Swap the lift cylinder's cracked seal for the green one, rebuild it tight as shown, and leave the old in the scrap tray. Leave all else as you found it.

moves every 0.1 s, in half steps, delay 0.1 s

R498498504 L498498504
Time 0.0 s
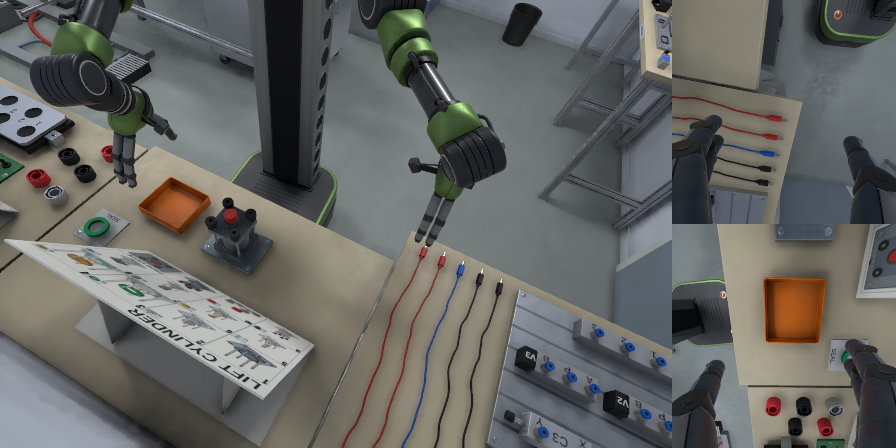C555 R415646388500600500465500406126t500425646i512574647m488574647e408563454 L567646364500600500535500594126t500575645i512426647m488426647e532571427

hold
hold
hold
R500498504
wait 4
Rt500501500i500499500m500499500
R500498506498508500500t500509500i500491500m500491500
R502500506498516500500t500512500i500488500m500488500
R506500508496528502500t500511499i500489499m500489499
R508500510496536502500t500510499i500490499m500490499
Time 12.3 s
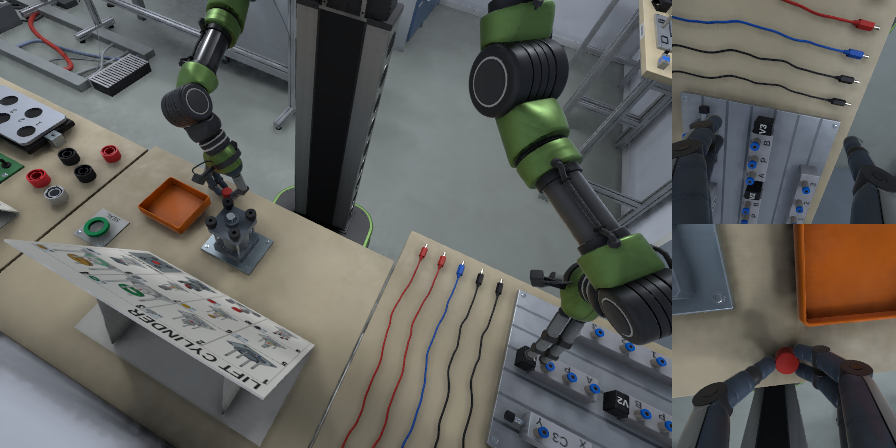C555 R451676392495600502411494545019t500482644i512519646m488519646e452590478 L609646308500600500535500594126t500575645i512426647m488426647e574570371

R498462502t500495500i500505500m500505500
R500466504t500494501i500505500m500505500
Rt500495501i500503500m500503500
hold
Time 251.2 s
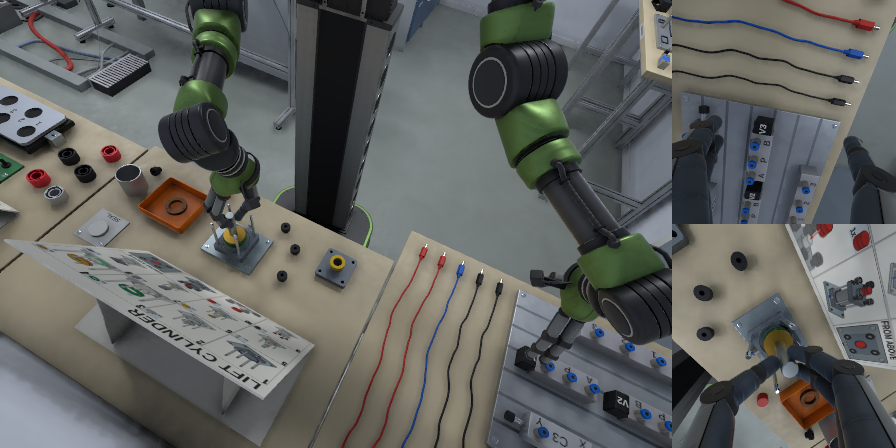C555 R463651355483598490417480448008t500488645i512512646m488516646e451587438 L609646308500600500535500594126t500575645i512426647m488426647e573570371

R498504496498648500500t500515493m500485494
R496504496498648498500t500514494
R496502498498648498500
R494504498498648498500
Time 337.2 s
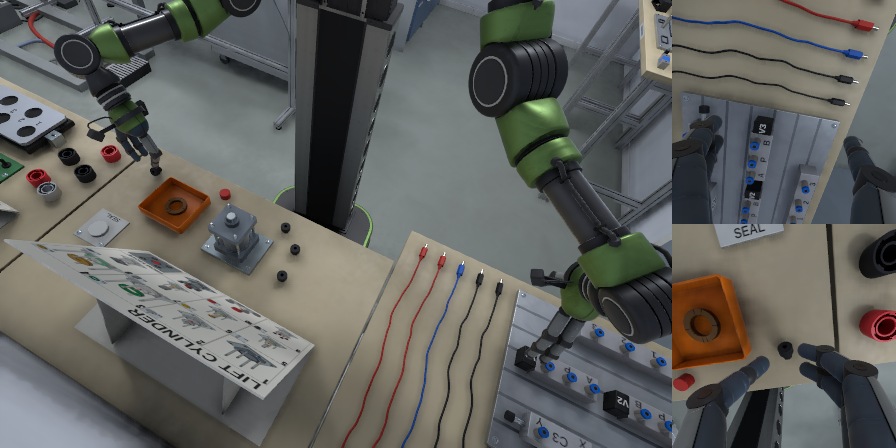C555 R403665404503600497415504553031t500475646i512523647m488524647e453590467 L609646309500600500535500594126t500575645i512426647m488426647e573570371

hold
R498504502
hold
hold
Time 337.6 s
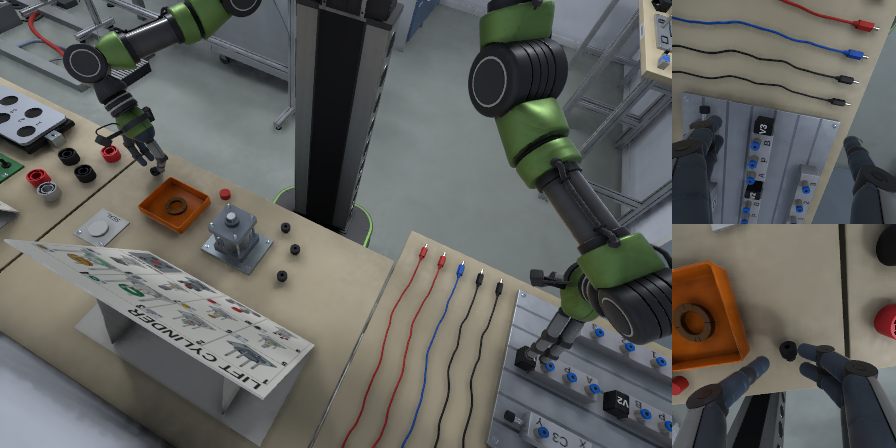C555 R404669405505600497416506554031t500475646i512523647m488524647e453590466 L609646308500600500535500594126t500575645i512426647m488426647e573570371

R498502502500488500500
R496506500500478500500
R494508498500470500500
R496512498500468500500
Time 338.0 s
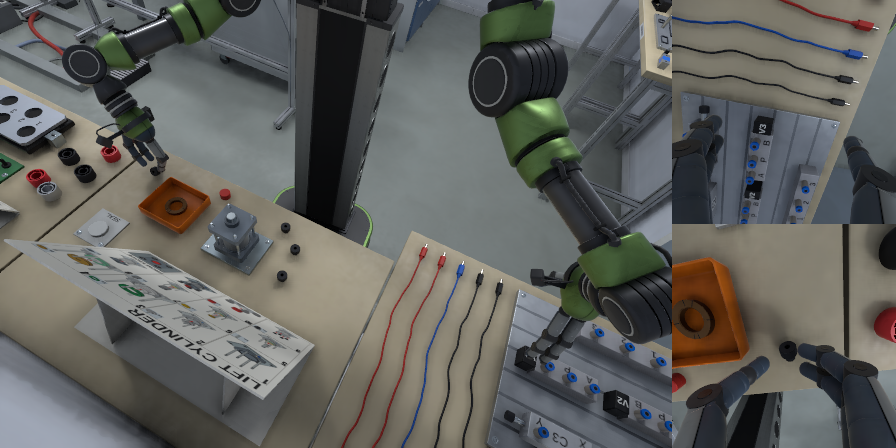C555 R404670405504600497413505549031t500475646i512523647m488524647e452590466 L609646309500600500535500594126t500575645i512426647m488426647e573570371

R496516500500476500500
R498522502
R500526504
R500526502
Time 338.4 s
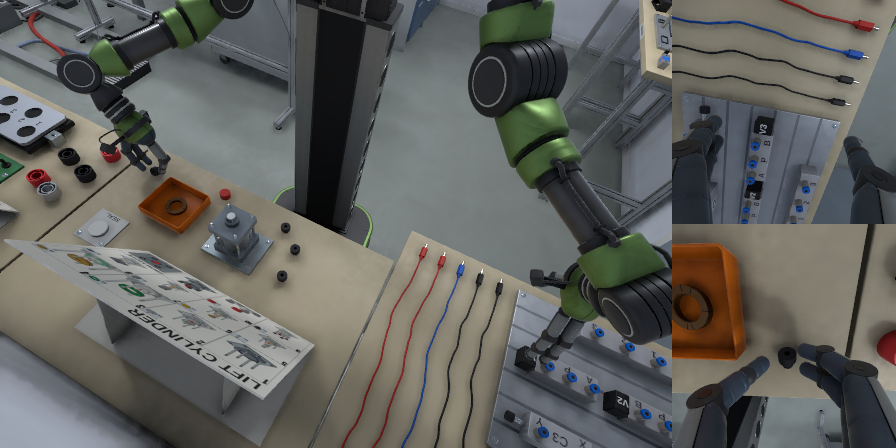C555 R404672404505600498407505535031t500475646i512523647m488524647e448591463 L609646308500600500535500594126t500575645i512426647m488426647e573570371

R500518502
hold
hold
hold
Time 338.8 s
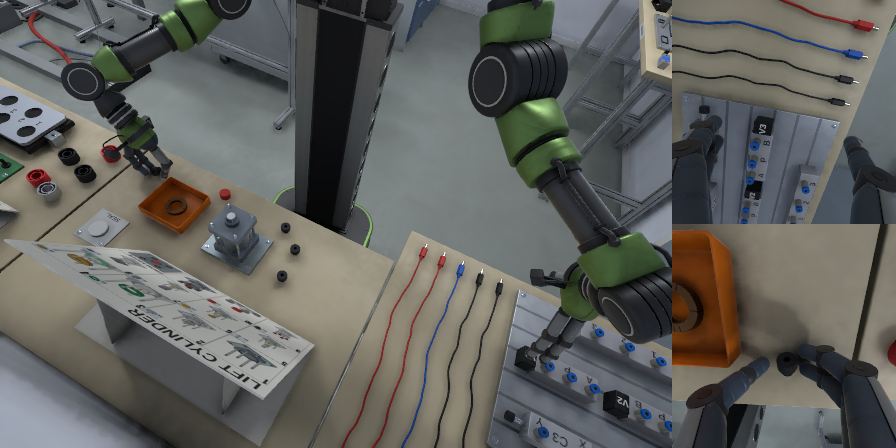C555 R404676404505600498407505535031t500475646i512523647m488524647e447590462 L609646308500600500535500594126t500575645i512426647m488426647e573570371

Rt500505500i500495500m500495500
Rm500494500
Rt500506500i500495500m500494500
Rt500505500i500494500m500494500
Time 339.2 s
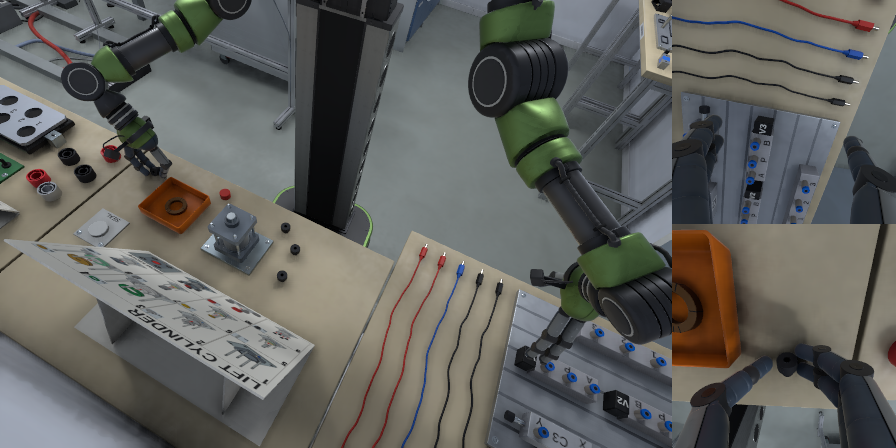C555 R404676404505600498407505535023t500480646i512519647m488520647e447590462 L609646308500600500535500594126t500575645i512426647m488426647e573570371

Rt500505500i500495500m500494500
Rt500501500i500494500m500497500
Ri500494500m500499499
Rt500505498i500497499m500495498
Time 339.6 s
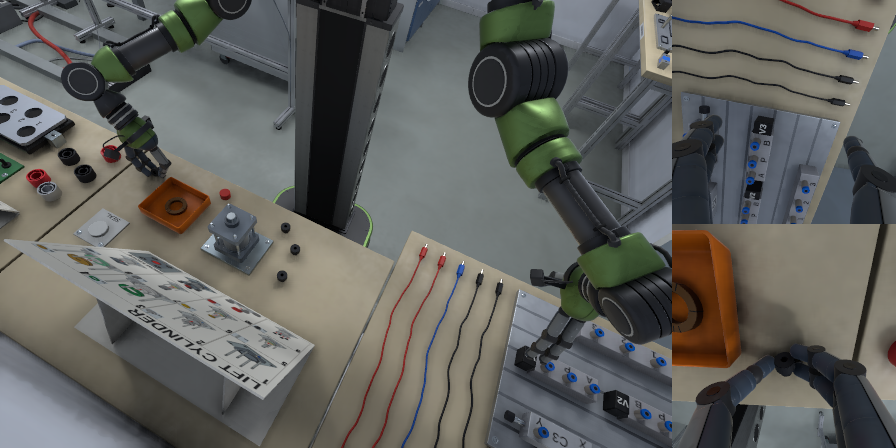C555 R404676404505600498407505535016t500482646i512514647m488516648e447590462 L609646308500600500535500594126t500575645i512426647m488426647e573570371

Rt500511496i500496497m500492497
Rt500512496i500495497m500491497
hold
Rt500509497m500490497
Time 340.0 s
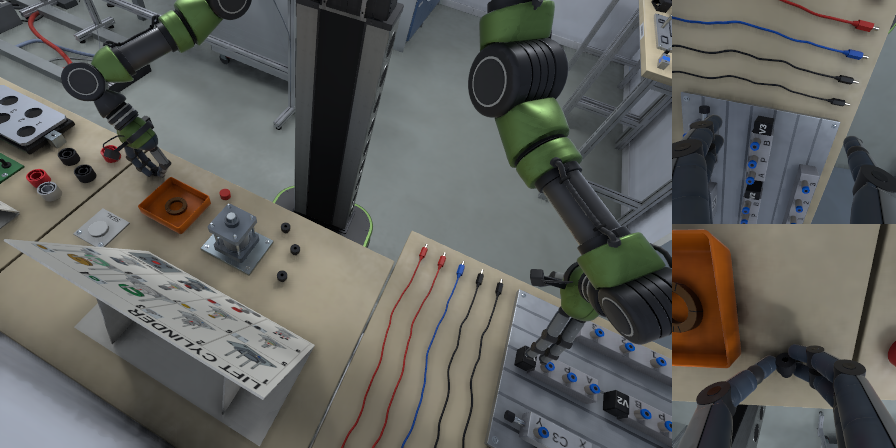C555 R404676404505600498407505535013t500485645i512513646m488516647e447590462 L609646308500600500535500594126t500575645i512426647m488426647e573570371

hold
Rm500489496
hold
Rt500509497m500488496
hold
Rt500510496
Ri500496499
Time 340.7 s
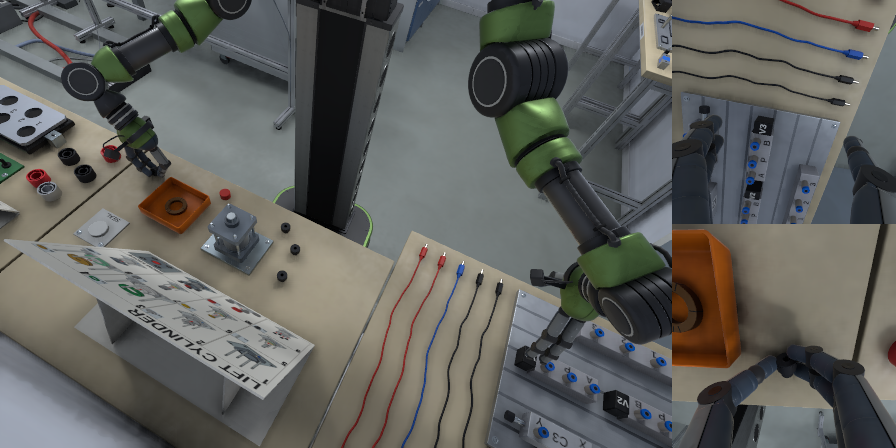C555 R404676404505600498407505535012t500485645i512512646m488516647e447590462 L609646308500600500535500594126t500575645i512426647m488426647e573570371

R498496502i500495498m500487495
R498492502
R500482502t500510496
R500472502
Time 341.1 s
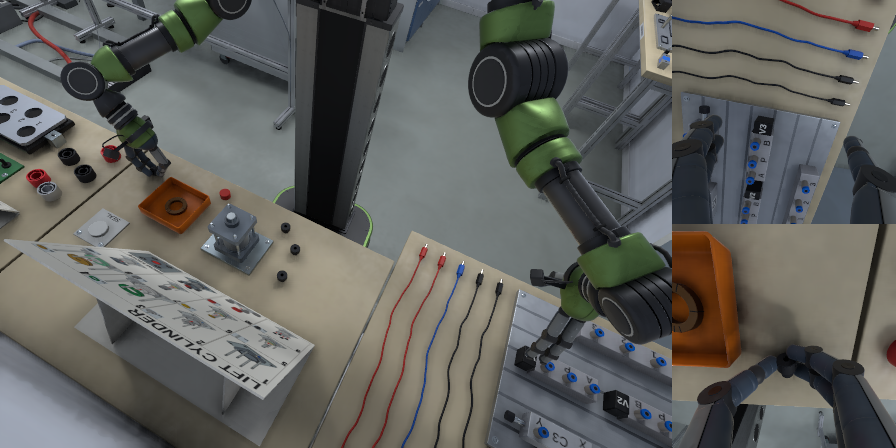C555 R404675404505600498407505535011t500485645i512511646m488516647e447590462 L609646308500600500535500594126t500575645i512426647m488426647e573570371

R500462502t500511496m500486495
R498458502
R500464502
Rt500511495
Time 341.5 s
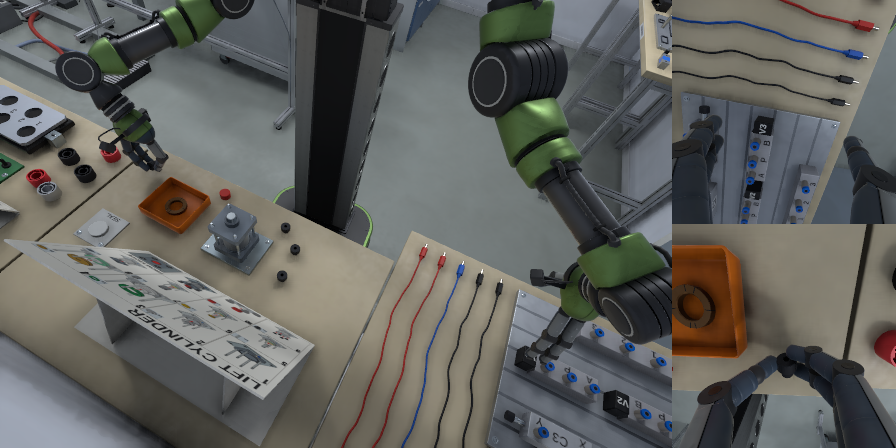C555 R404670404505600498407505535011t500486645i512511645m488516647e449591464 L609646308500600500535500594126t500575645i512426647m488426647e573570371

hold
hold
hold
R498480504
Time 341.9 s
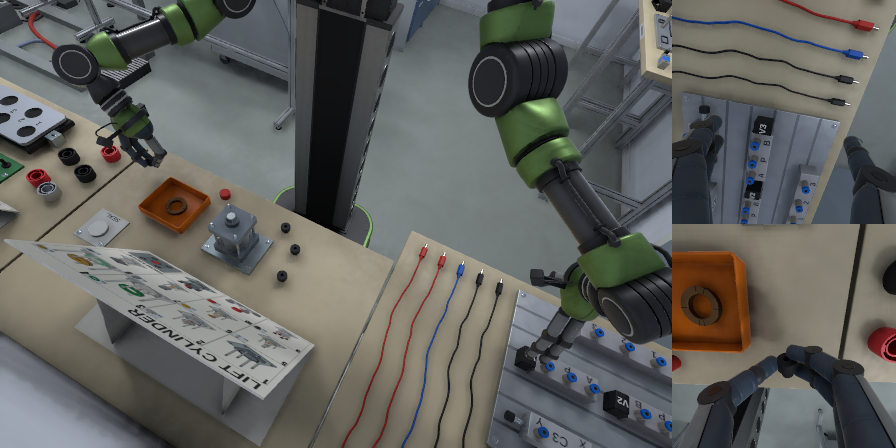C555 R404667404505600498407505535010t500486644i512511645m488516647e450591464 L609646308500600500535500594126t500575645i512426647m488426647e573570371

R500464500t500510496m500485494
R512462486490494500500
R526474470480486498500
R541484454470480498500
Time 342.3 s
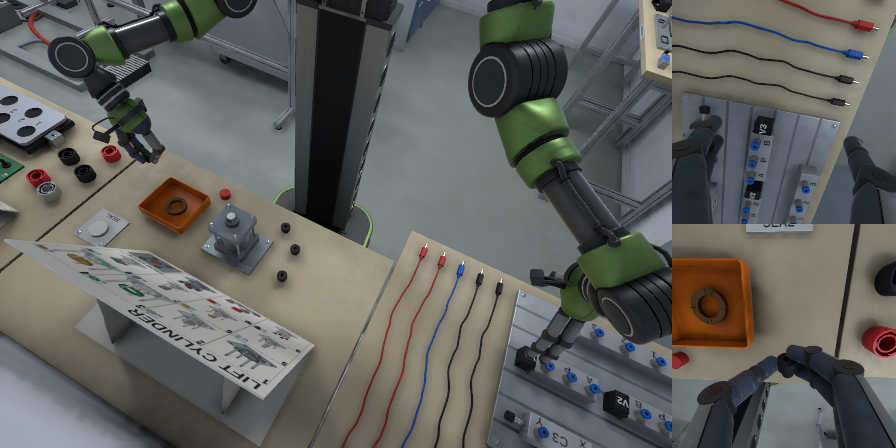C555 R404663403505600497406506535010t500486644i512511645m488516647e450591465 L609646308500600500535500594126t500575645i512426647m488426647e573570371

R551488445464478498500
R557488441460476498500
R559488441458476497500
R561486445458476497500
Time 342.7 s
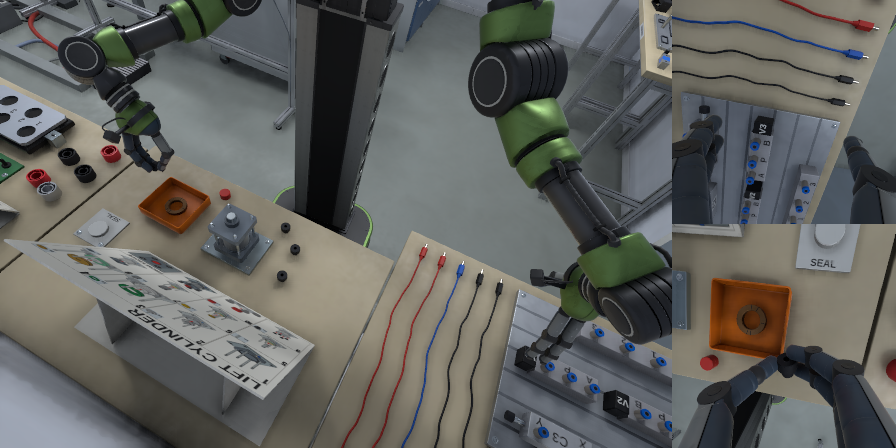C555 R412661394507597479403512521010t500486644i512511645m488516647e453590467 L609646308500600500535500594126t500575645i512426647m488426647e573570371

R563484447456478497500
R565480449456480497500
R565478451454480497500
R567478455454482497500
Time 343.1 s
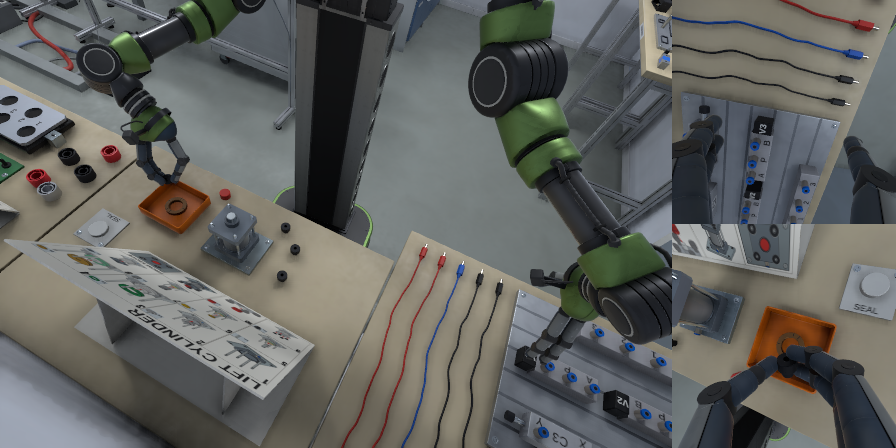C555 R423658383513589456401516504010t500486644i512511645m488516647e455590470 L609646308500600500535500594126t500575645i512426647m488426647e573570371

R567476457454484497500
R566474461454484499500
R564474465454486499500
R564472469452488499500i500496499m500484493
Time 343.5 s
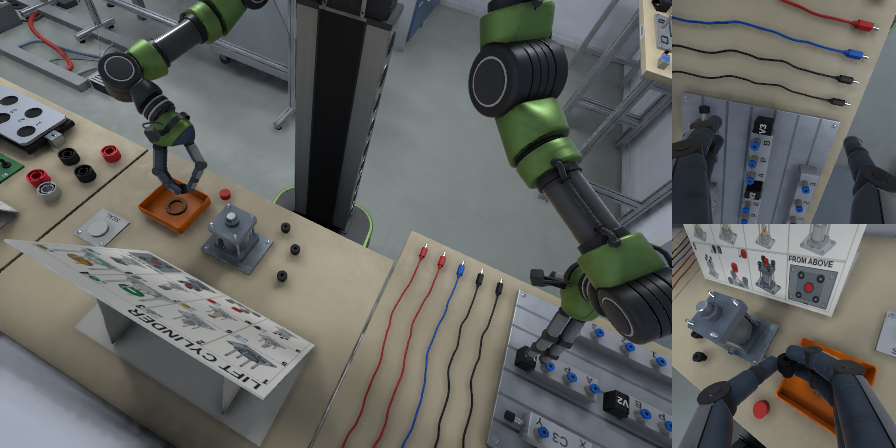C555 R435653375519574436402516489010t500486644i512511645m488516647e457590474 L609646308500600500535500594126t500575645i512426647m488426647e573570371

R564472473452490499500
R562472479452490499500
R560472483452492501500
R558474491452496501500
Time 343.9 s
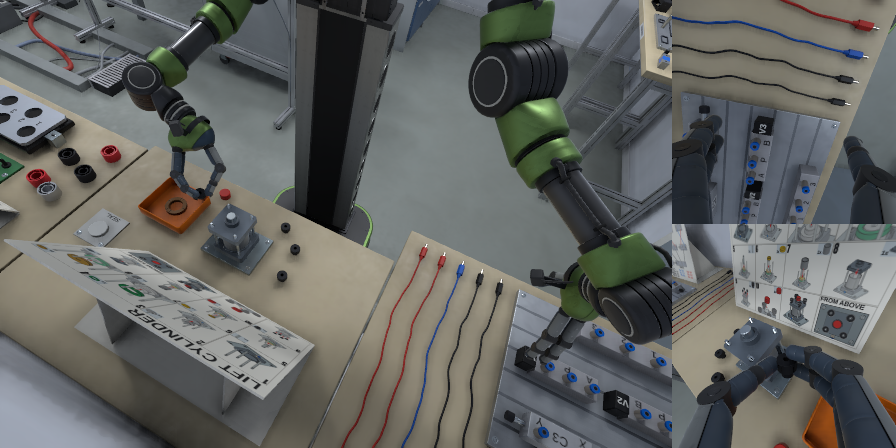C555 R446648369524554419403511479010t500486644i512511645m488516647e459589478 L609646308500600500535500594126t500575645i512426647m488426647e573570371

R554478495452498503500
R546484501456500503500
R536492504464500504500
R522502504476500502500
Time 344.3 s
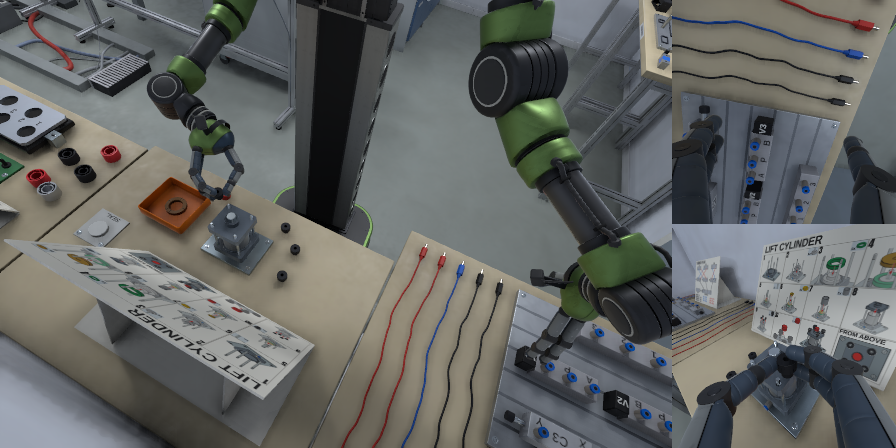C555 R456644366525531408403502475010t500486644i512510645m488516647e459588483 L609646308500600500535500594126t500575645i512426647m488426647e573570371

R510512502
R502518502
R500520502
hold
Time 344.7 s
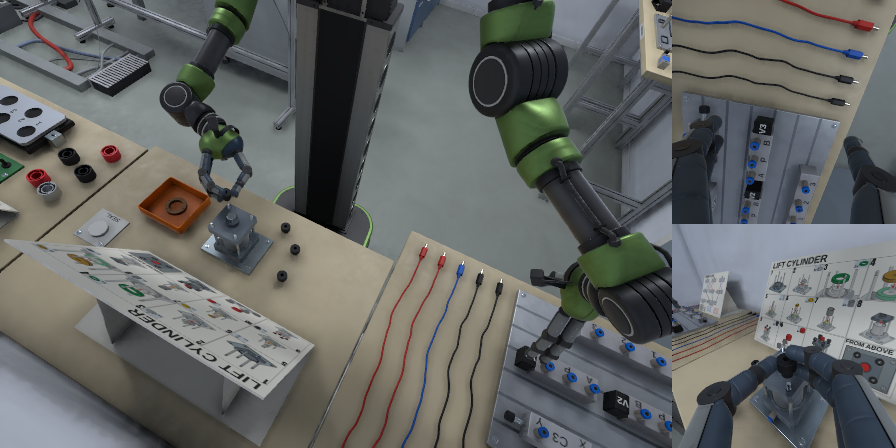C555 R459645367524521405403499475010t500486644i512510645m488516647e458588483 L609646308500600500535500594126t500575645i512426647m488426647e573570371

hold
hold
hold
hold
R498500502
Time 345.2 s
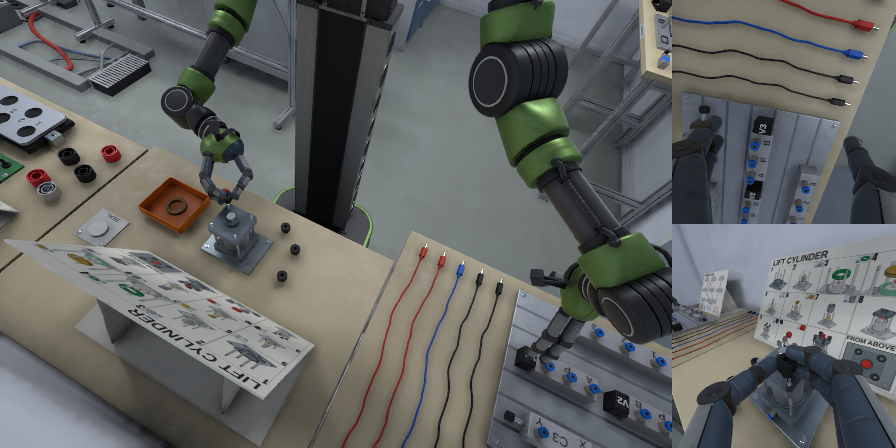C555 R459647367524521405403499475010t500486644i512510645m488516647e457588482 L609646308500600500535500594126t500575645i512426647m488426647e573570371

hold
R496500502
hold
R498498502
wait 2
R500504502500500502500
R502508502500500504500
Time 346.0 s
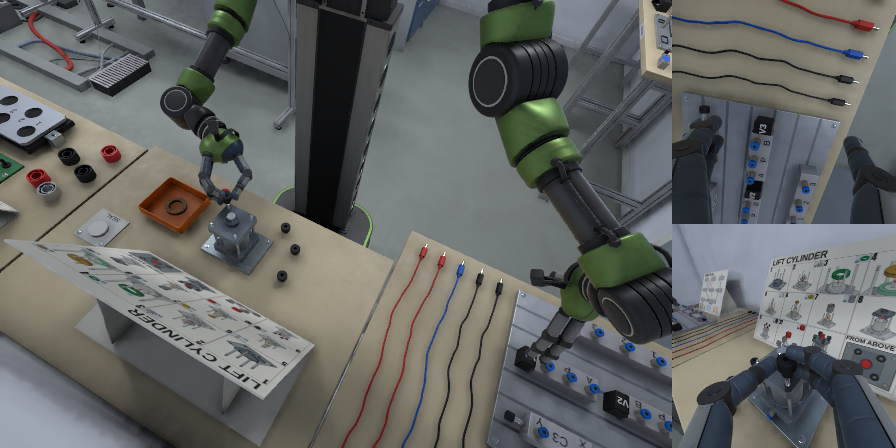C555 R459647367524521405403499475010t500486644i512510645m488516647e457589482 L609646308500600500535500594126t500575645i512426647m488426647e573570371

R502512502
R500514502
R500516502
R498516502i500498499
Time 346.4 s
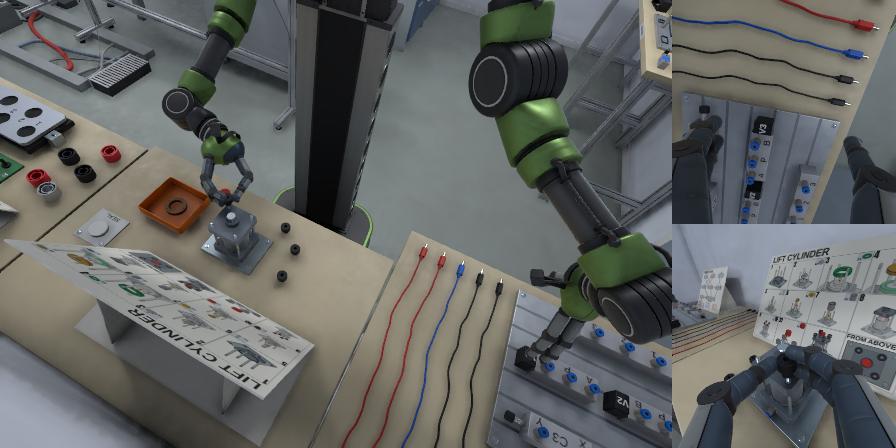C555 R459649366524521405403497475010t500486644i512510645m488516647e457589481 L609646308500600500535500594126t500575645i512426647m488426647e573570371

hold
hold
R500500504
hold
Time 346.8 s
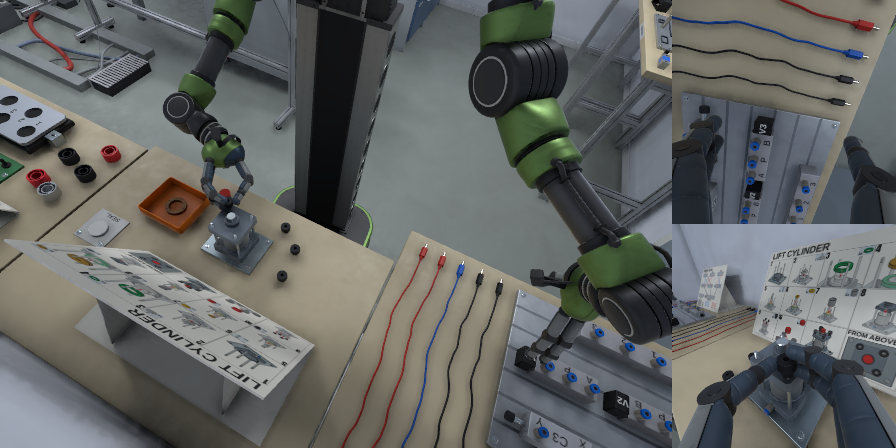C555 R459651366524521405403497475010t500486644i512511645m488516647e456589480 L609646308500600500535500594126t500575645i512426647m488426647e573570371

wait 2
Rt500505498i500499500m500492497
R500496502t500501500i500500501m500499500
Rt500498500i500502500m500501500
R498494504t500497500i500503500m500502500
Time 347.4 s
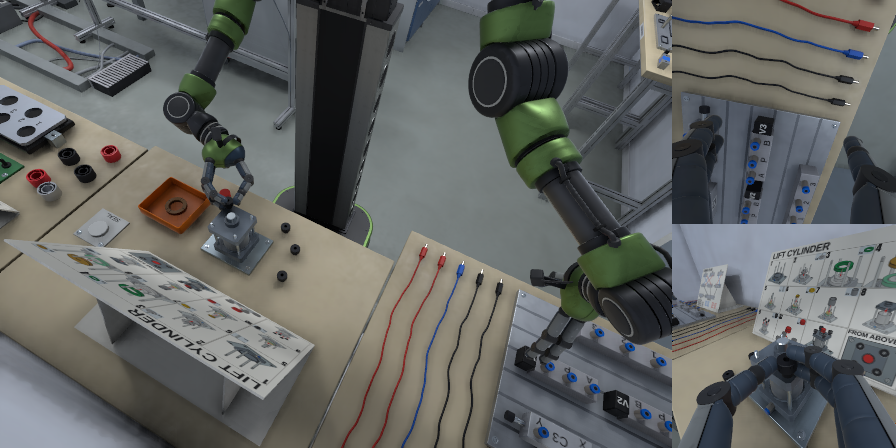C555 R459651366524522405403497475012t500485645i512511646m488517647e456589480 L609646308500600500535500594126t500575645i512426647m488426647e573570371

R496490516t500496500i500504500m500503500
R492486530t500492500i500511500m500506499
R490486540t500492501i500511501m500507499
R489482542m500504499
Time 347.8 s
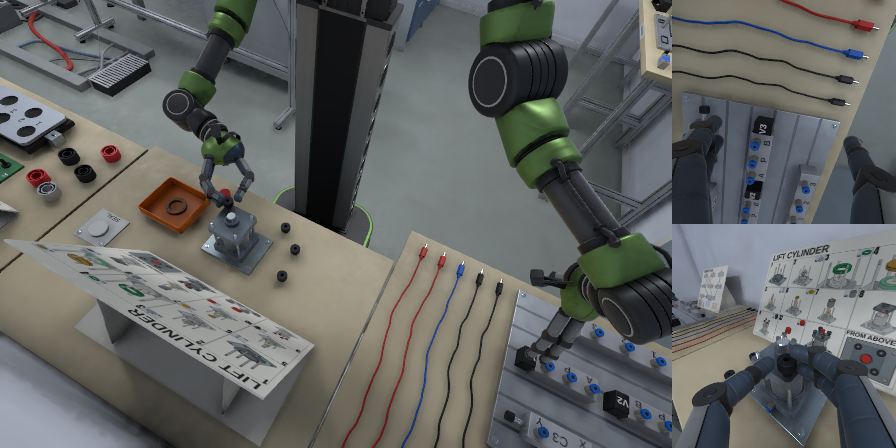C555 R459650368524522405403498475021t500480645i512516646m488521647e458588482 L609646308500600500535500594126t500575645i512426647m488426647e573570371

R492470530
R496456514502500500500
R500442496510498500500t500499500i500501500
R502436484522498498500
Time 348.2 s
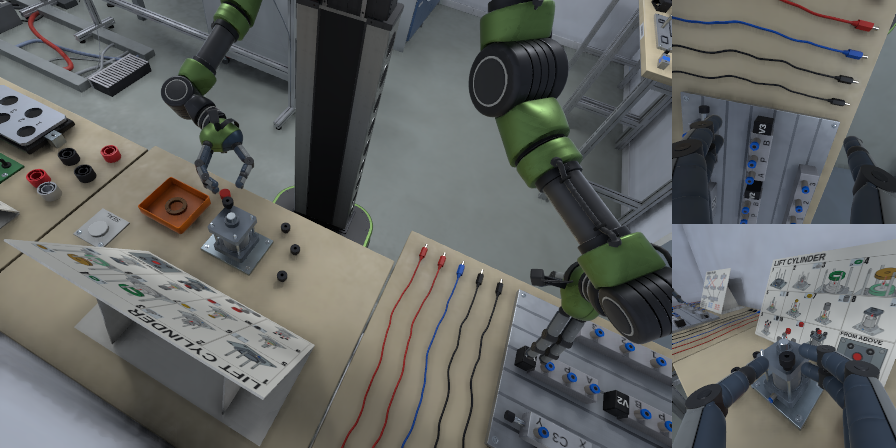C555 R458645373524522405403497475033t500475646i512524647m488525646e462587487 L609646309500600500535500594126t500575645i512426647m488426647e573570371

R504440476532498496500
R506450470540498494500
R506462468544498495500
R506470466544500497500
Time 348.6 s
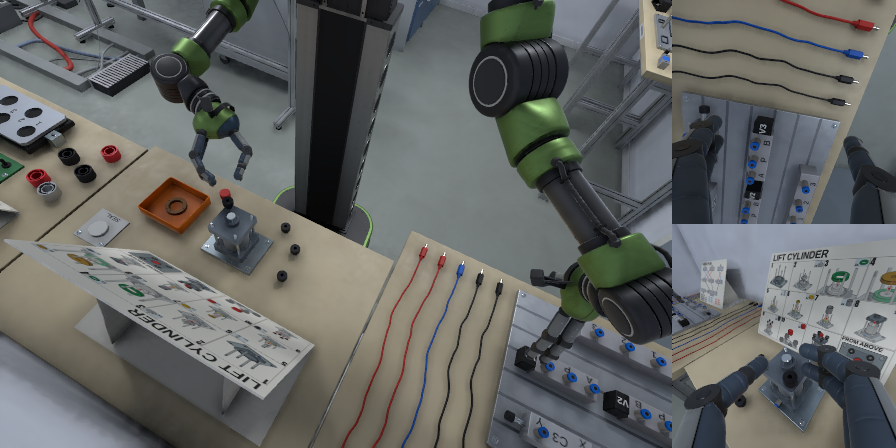C555 R459636370526537411404503474034t500474646i512525647m488525646e461586489 L609646308500600500535500594126t500575645i512426647m488426647e574570371

R508478468546502499500
R508484468546504499500
R510488470546506501500
R508492468546508501500
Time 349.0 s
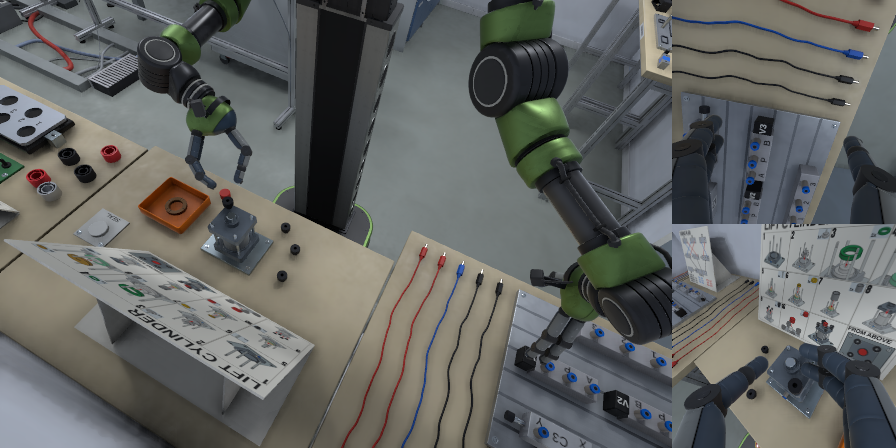C555 R460632364526560424404512476034t500474646i512525647m488525646e456588483 L609646308500600500535500594126t500575645i512426647m488426647e573570371

R510496468544510503500
R512500468544510503500
R516504468544512505500
R518508466544516507500
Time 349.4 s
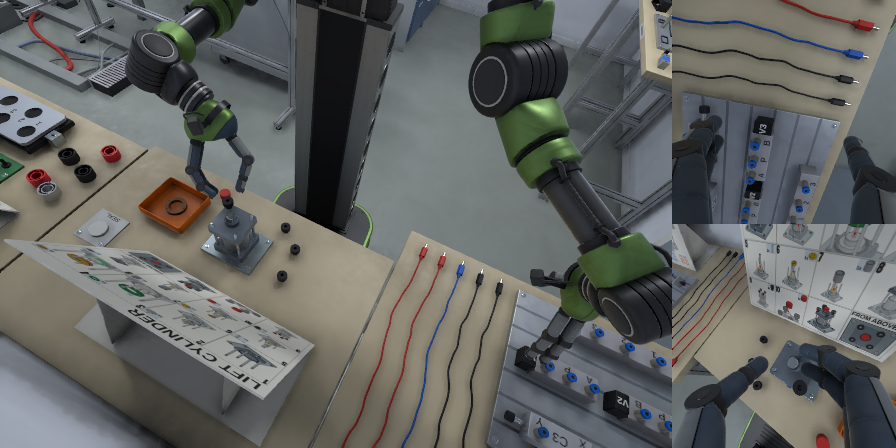C555 R462632358521578441402516485034t500474646i512525647m488525646e452590473 L609646308500600500535500594126t500575645i512426647m488426647e573570371

R520512466542518507500
R524518466540520508500
R528522464538522508500
R534528462538524508500
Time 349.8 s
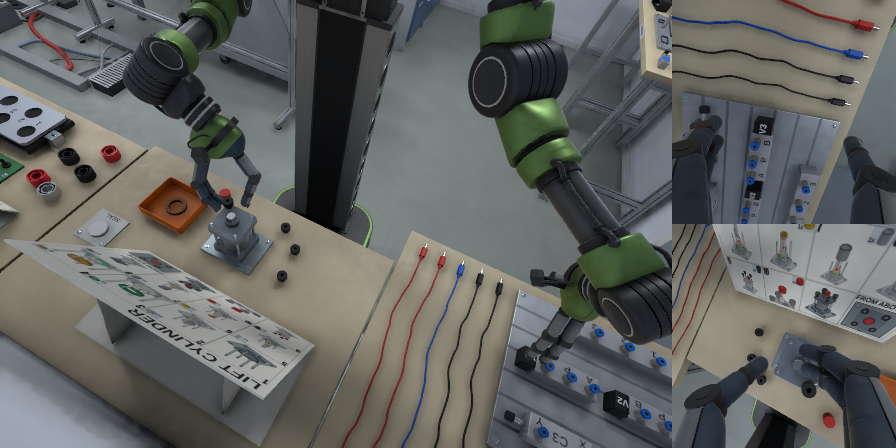C555 R465635353513591462401514499034t500474646i512525647m488525646e449590460 L609646308500600500535500594126t500575645i512426647m488426647e573570371

R542536461536528508500
R548546461534530510500
R559556459532532510500
R567566459528532508500
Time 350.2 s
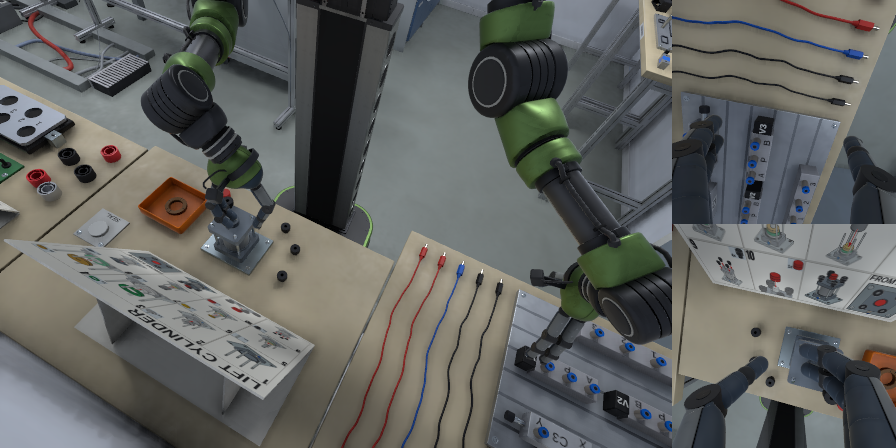C555 R472641346503598482402506517034t500474646i512525647m488525646e450589446 L609646308500600500535500594126t500575645i512426647m488426647e573570371

R572578461524534508500
R572588465520534506500
R562588473514528504500
R546582483508520502500
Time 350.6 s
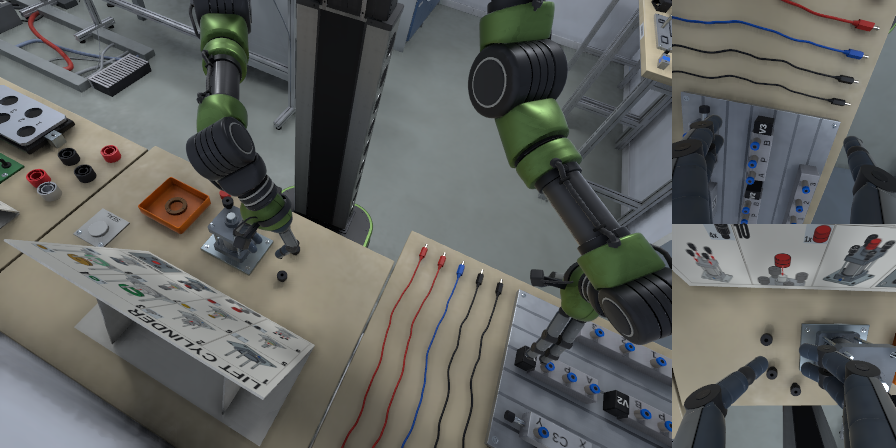C555 R484654339496600498407497537034t500474646i512525647m488525646e455584431 L609646308500600500535500594126t500575645i512426647m488426647e573570371

R526560492504510502500
R510540498
R500526502
R498520504
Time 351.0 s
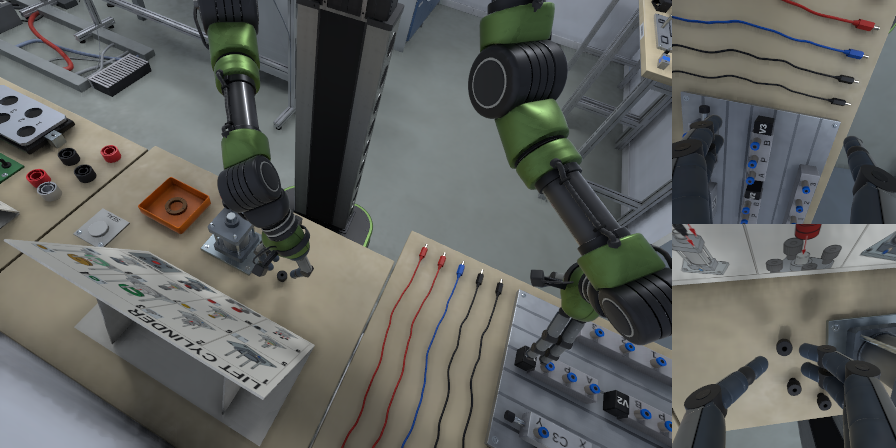C555 R490666336494600504411493544034t500474646i512525647m488525646e459580422 L609646308500600500535500594126t500575645i512426647m488426647e573571371

R498512504
hold
hold
hold
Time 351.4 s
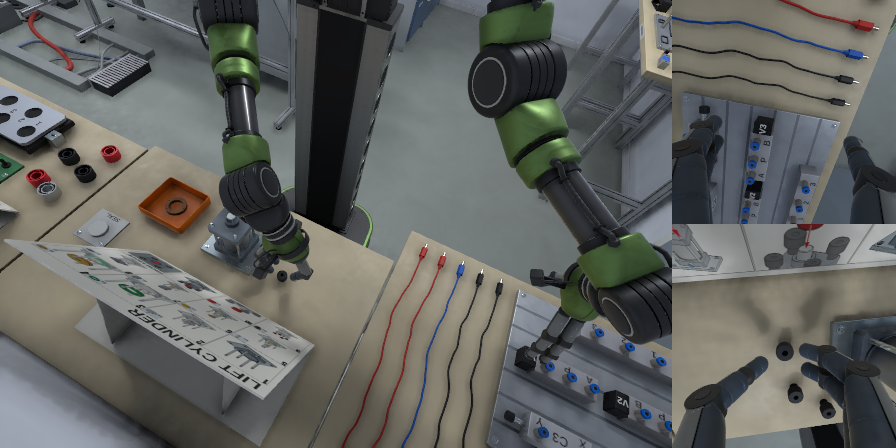C555 R490669336494600503411493544034t500474646i512525647m488525646e460579421 L609646308500600500535500594126t500575645i512426647m488426647e573571371

R498506500t500502500i500499500m500499500
R496514498498500498500t500506498i500496499m500496499
R496524498t500502500i500499500m500499500
R496530500t500505498i500495499m500496499
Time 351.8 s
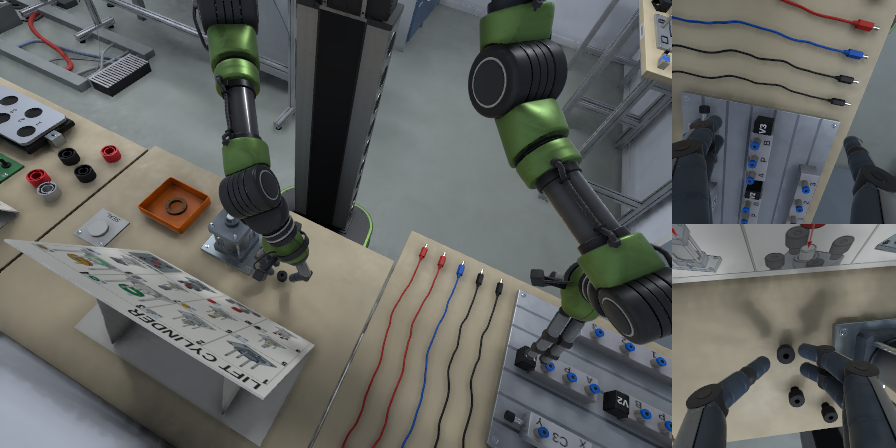C555 R490671336495600503411494544028t500478645i512523646m488524646e460579420 L609646308500600500535500594126t500575645i512426647m488426647e573571371

R498524502t500500501i500499501m500498501
Rt500503500i500498500m500498500
Rt500498501i500501500
hold
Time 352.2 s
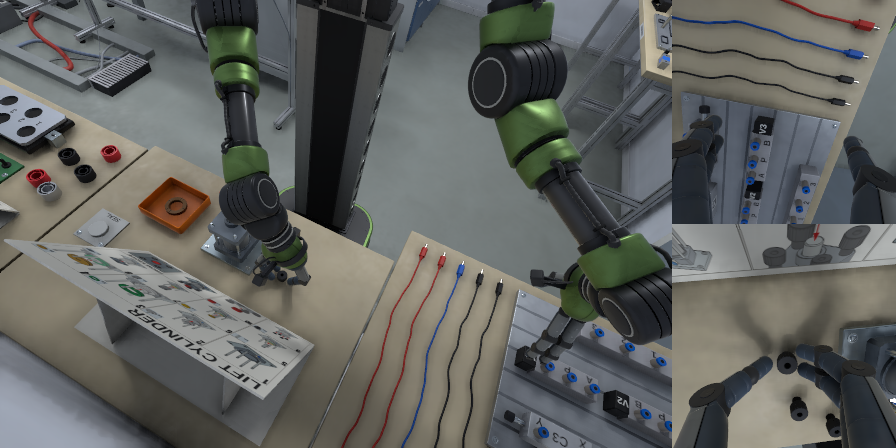C555 R490675335495600503411494544025t500479645i512521647m488521646e460577417 L609646308500600500535500594126t500575645i512426647m488426647e573571371

hold
R500500506t500504500i500496500m500496500
hold
Rt500504500
Rt500504500i500496500m500496500
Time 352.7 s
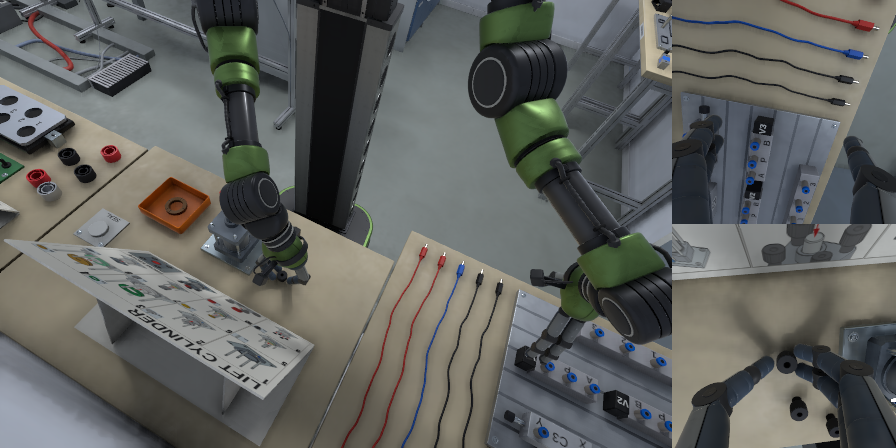C555 R490675336495600502411494544020t500481645i512518646m488518646e460577417 L609646308500600500535500594126t500575645i512426647m488426647e573571371

R498498504t500504500i500496500
R498494504t500504500i500496500m500496500
R496478504500502500500t500499500i500496500m500501500
R494456504t500503499i500499499m500498499
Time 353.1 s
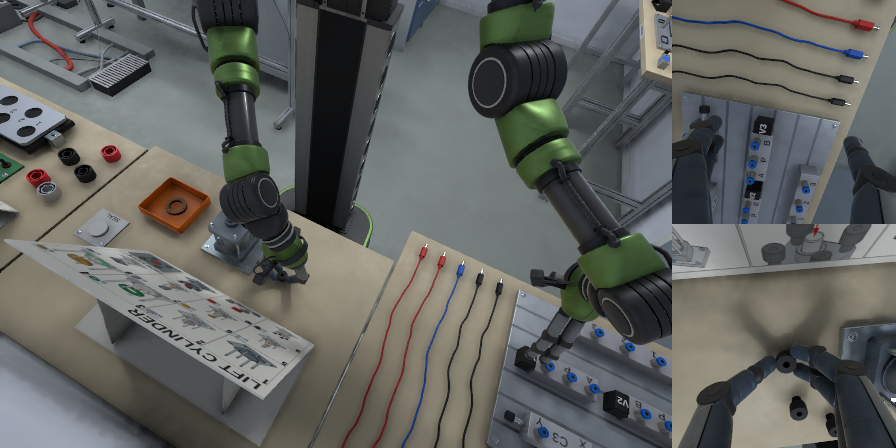C555 R490674336495600502411494544015t500484646i512515647m488516647e460578418 L609646308500600500535500594126t500575645i512426647m488426647e573571371

R484426508t500507497i500496498m500495498
R472402516500502500500t500510496i500495498m500493498
R452390523500504500500t500510496i500493498m500493498
R436392531500506500500m500492497
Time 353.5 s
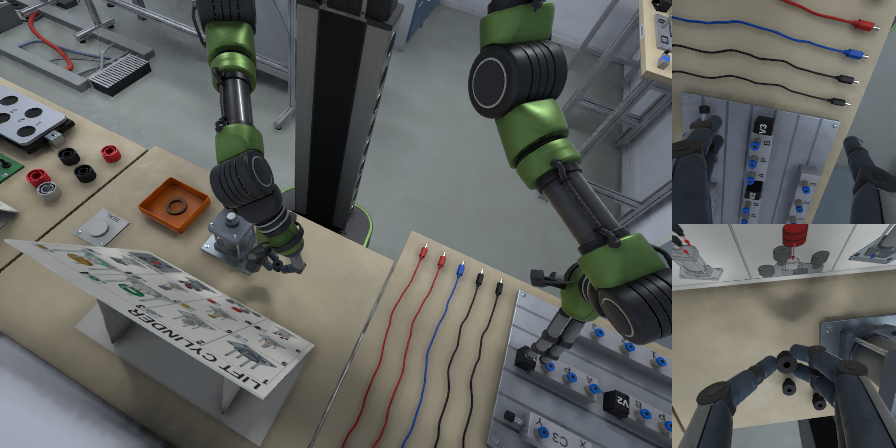C555 R487662337495600502411495545013t500485645i512515646m488516646e458582425 L609646308500600500535500594126t500575645i512426647m488426647e573571371

R418402539
R405416545502506502500i500492497
R393432549502506502500
R389450551502506502500
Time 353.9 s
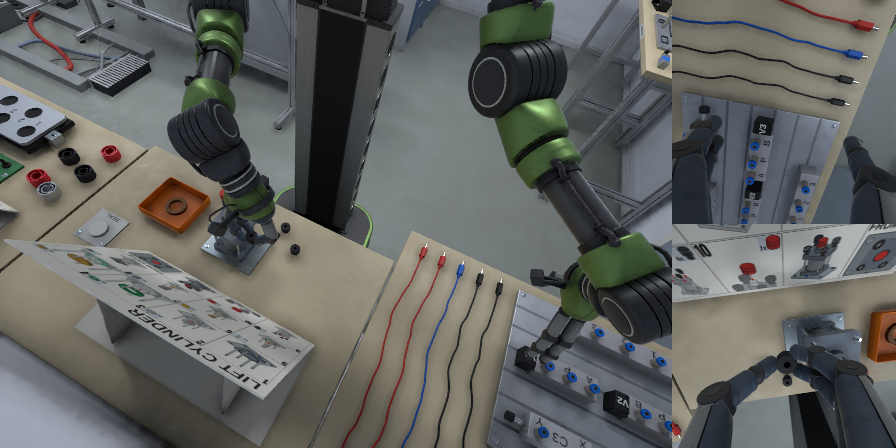C555 R473645343495600502413495548012t500486645i512515646m488516646e453586436 L609646308500600500535500594126t500575645i512426647m488426647e573570371

R393476549502506500500
R407502543502506500500
R438524529
R466534516
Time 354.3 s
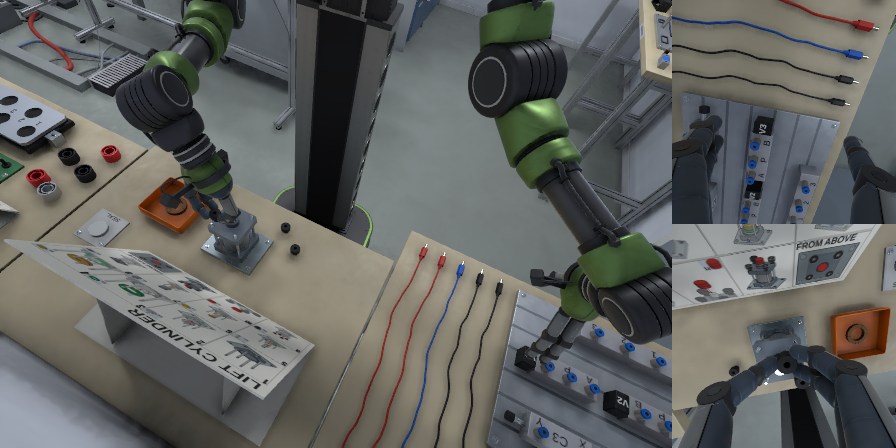C555 R456642351495600503415495552012t500486645i512514646m488516646e449588444 L609646308500600500535500594126t500575645i512426647m488426647e573570371

R488526506500502502500
R496514504
hold
hold
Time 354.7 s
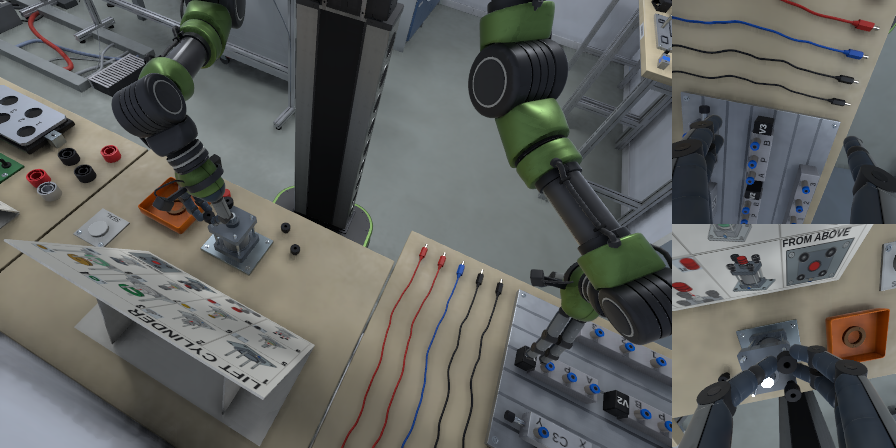C555 R453646352495600503415494552012t500486645i512514646m488516646e448589446 L609646308500600500535500594126t500575645i512426647m488426647e573570371

hold
R500500502
R500504502
R500508502
R500512502
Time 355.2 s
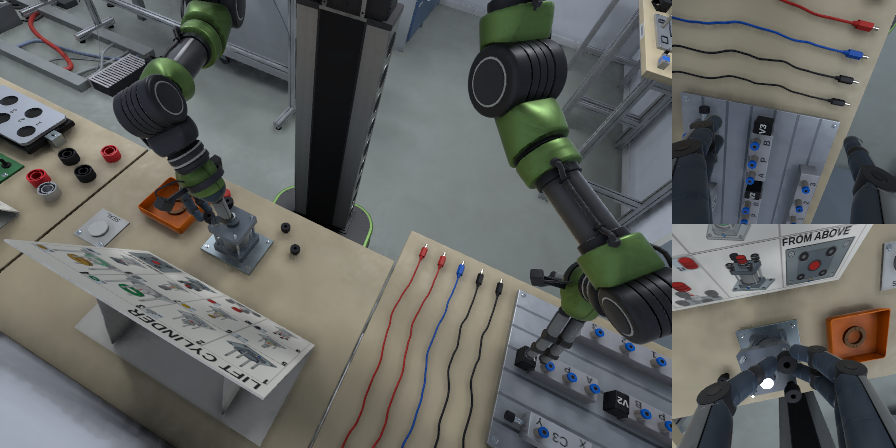C555 R453647352495600503415494553012t500486645i512514646m488516646e448589446 L609646308500600500535500594126t500575645i512426647m488426647e573570371

R500514502
R500516504
hold
hold
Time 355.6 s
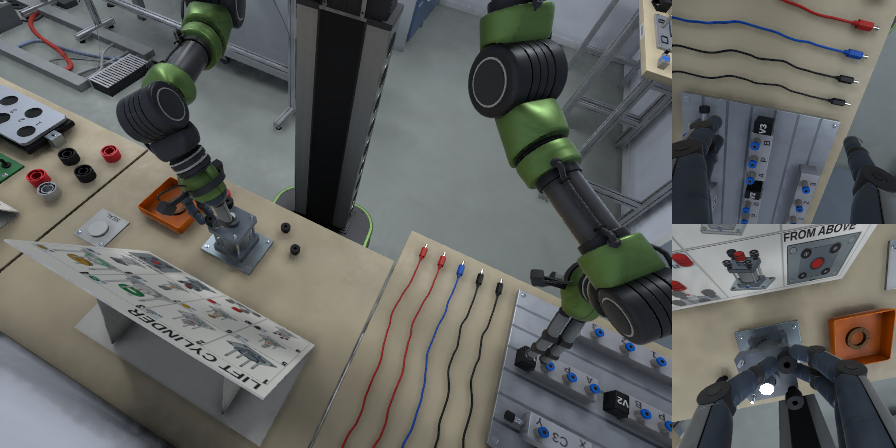C555 R453649352495600503415494552012t500486645i512514646m488516646e448589446 L609646308500600500535500594126t500575645i512426647m488426647e573570371

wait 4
Rt500504499i500496499m500497499
R498498504t500501500i500499500m500499500
R498496504t500499500i500502500m500502500
R500492502t500497500i500503500m500503500
R500478502t500497500i500504500m500504500
